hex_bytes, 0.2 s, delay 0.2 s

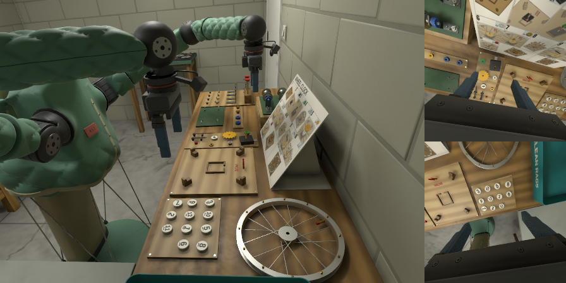R -119 280 540, 0 100 0, -10 0 -100, 110. L 139 313 1001, 1 100 0, -4 0 -100, 72. Base. Camera 559, -4 48 88, 100 8 0

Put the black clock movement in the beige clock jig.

80080080080080080000078B815A657FE813787587800800800
